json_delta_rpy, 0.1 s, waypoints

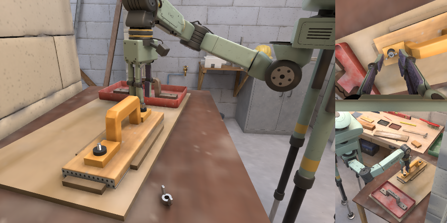R 587 353 998, 0 0 -100, 10 99 0, 38. Base. Camera 266 811 1169, 42 -82 -38, -88 -47 2

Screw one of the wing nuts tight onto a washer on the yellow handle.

{"arm": {"position": {"x": 0.8, "y": 0.2, "z": -0.3}, "rotation": {"roll": -0.2, "pitch": -0.2, "yaw": 40.4}}, "base": {"forward": -0.2, "left": 0.1, "turn_left": 0.0}}
